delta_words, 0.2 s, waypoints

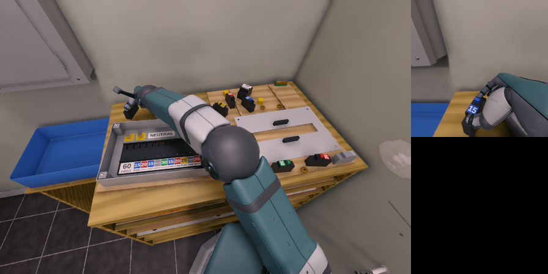R -323 473 542, -71 71 5, 7 0 100, 27, tips 15 18 124, 15 74 125, 7 45 63. Base. Head 29 53. Camera 597, 0 79 61, 100 0 0

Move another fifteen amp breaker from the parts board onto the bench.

R left 8 down 43 near 3 tipaway 0 close 15t501511498i501489498m500500500 B500500500
